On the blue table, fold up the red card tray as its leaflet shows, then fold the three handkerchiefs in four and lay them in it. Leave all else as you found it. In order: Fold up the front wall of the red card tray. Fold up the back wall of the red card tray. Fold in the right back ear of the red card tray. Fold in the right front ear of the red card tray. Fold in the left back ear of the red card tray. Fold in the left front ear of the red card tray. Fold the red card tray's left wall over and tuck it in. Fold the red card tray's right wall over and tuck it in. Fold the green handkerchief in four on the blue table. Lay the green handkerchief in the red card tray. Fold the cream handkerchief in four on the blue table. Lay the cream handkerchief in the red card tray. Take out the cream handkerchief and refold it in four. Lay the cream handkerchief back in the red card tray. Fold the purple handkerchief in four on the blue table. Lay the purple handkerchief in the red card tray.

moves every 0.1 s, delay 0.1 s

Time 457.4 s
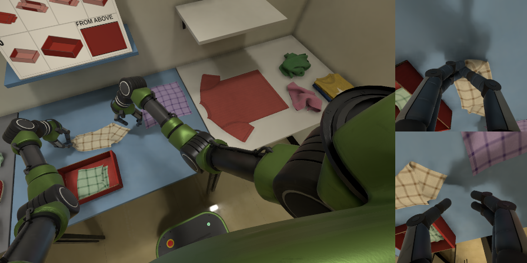C560 R424681369500600500599500511036t500473645i512526647m488526647e503633310 L348696350500600500510500599000t500505645i512499647m488497647e404632268

hold
hold
hold
L502498500
hold
R502499499
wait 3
L503498498 B501501500
L505498496 B503502500
R501499500 L508499495 B506504500
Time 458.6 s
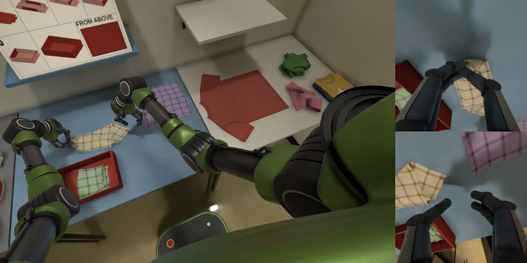C560 R424681369500600500599500511036t500473645i512526647m488526647e503633310 L348696350500600500510500599000t500505645i512499647m488497647e404632268

L510500494 B508506500
L512500493 B510507500
L514500491 B511507500
L516499490 B511508500
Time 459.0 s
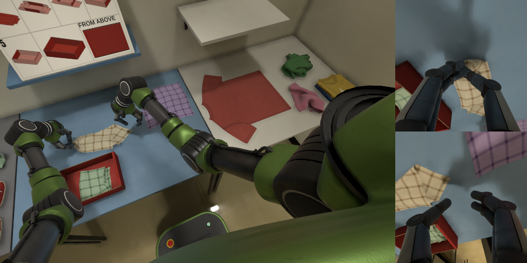C560 R424681369500600500599500511036t500473645i512526647m488526647e503633310 L352696348500600500510500599000t500505645i512499647m488497647e407636265

L517498490 B511509500
L517498490 B512508500
L516499491 B511507500
L514500493 B510507500
